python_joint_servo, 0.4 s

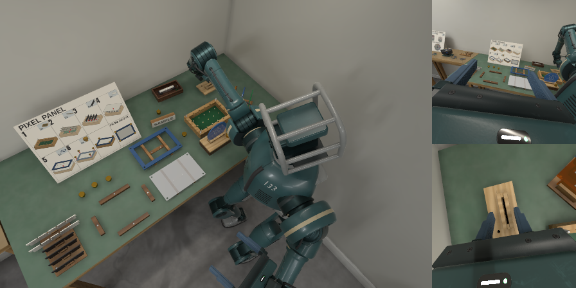R joints 153 47 101 93 -25 35 104, -13 -701 70, -53 -14 -84, -26 97 0, 42. L joints 44 28 24 130 -79 92 -7, 356 198 394, 42 -90 -7, -90 -41 -13, 110. Torso joints 362. Base. Camera 495 281 1157, -28 -45 -85, -91 41 8
right.servo_j([2.669, 0.820, 1.763, 1.630, -0.430, 0.616, 1.807])
right.gripper.move(0.042)
left.servo_j([0.775, 0.495, 0.419, 2.268, -1.372, 1.613, -0.123])
left.gripper.move(0.110)
torso.move(0.362)
base.move(0.000, 0.000, 0.000)

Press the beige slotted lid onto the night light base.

right.servo_j([2.625, 0.895, 1.779, 1.605, -0.428, 0.558, 1.820])
right.gripper.move(0.048)
